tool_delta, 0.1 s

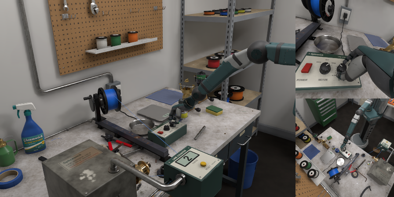R 117 669 1298, -35 91 -21, -39 7 92, 21, tips 15 21 124, 16 72 125, 6 43 74. Base. Camera 1546, -1 37 93, 100 3 0

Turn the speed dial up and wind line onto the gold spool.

R501500499509474473499t500500500i500500500m500500500 B500500500
